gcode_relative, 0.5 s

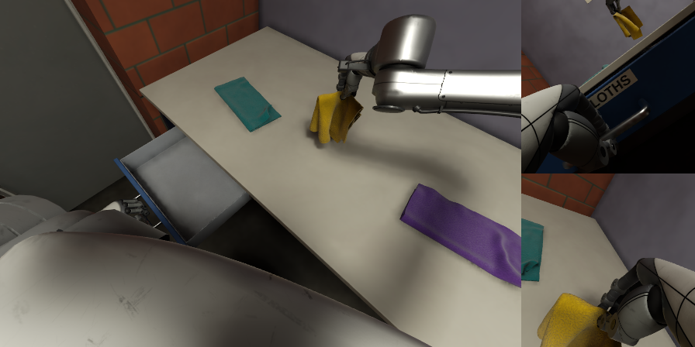R 664 3 1039, 8 3 -100, 94 33 8, 0, tips 18 48 132, 26 64 136, 7 65 137, -11 56 132. L 222 504 717, 49 -21 -85, -78 33 -53, 0, tips 19 -50 131, 19 -59 135, 6 -54 133, -11 -57 131. Base. Head 22 58. Camera 117 28 1430, 49 20 -85, 37 -93 0

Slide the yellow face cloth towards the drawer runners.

T1 G91 G1 X87.2 Y-49.7 Z-7.8 A-0.3 B0.1 C-15.3 S0.1
